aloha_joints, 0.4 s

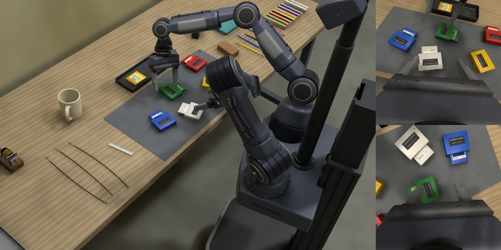R joints -5 54 12 59 -6 82 52, 557 -53 66, -25 34 -91, 58 80 14, 77. L joints -28 41 34 127 79 -66 127, 389 -47 71, 74 -6 -67, -8 -100 0, 97. Torso joints 458. Base. Camera -41 1227 1340, 25 -64 -73, -91 -42 6
[-0.482, 0.711, 0.595, 2.216, 1.379, -1.145, 2.208, 0.88, -0.092, 0.946, 0.214, 1.027, -0.112, 1.427, 0.913, 0.70, 0.458, 0.000, 0.000, 0.000]

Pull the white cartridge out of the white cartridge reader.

[-0.497, 0.719, 0.586, 2.217, 1.405, -1.188, 2.258, 0.88, -0.160, 0.901, 0.251, 1.151, -0.251, 1.418, 0.781, 0.70, 0.458, 0.000, 0.000, 0.000]
